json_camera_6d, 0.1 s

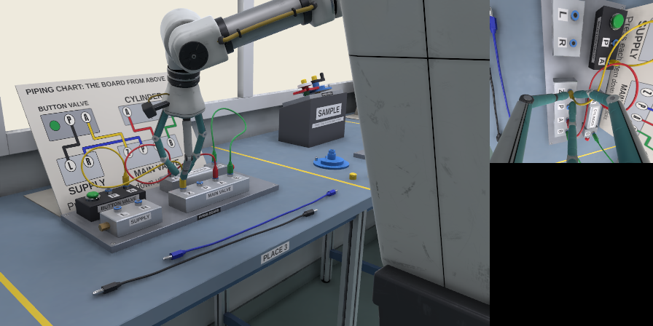R -131 17 945, -9 83 55, -30 -55 78, 13, tips 0 -13 199, 12 5 199, -10 9 200. Base. Camera 1187, 1 -96 -29
{"arm": {"position": [-0.131, 0.017, 0.945], "rotation": [-0.950, 0.098, -0.298, -0.301, -0.550, 0.779], "gripper": 0.013, "thumb": [0.000, -0.013, 0.199], "index": [0.012, 0.005, 0.199], "middle": [-0.010, 0.009, 0.200]}, "base": [0.000, 0.000, 0.000]}

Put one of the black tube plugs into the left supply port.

{"arm": {"position": [-0.153, -0.005, 0.909], "rotation": [-0.950, 0.095, -0.299, -0.297, -0.576, 0.762], "gripper": 0.020, "thumb": [0.000, -0.015, 0.199], "index": [0.013, 0.007, 0.199], "middle": [-0.012, 0.008, 0.200]}, "base": [0.000, 0.000, 0.000]}
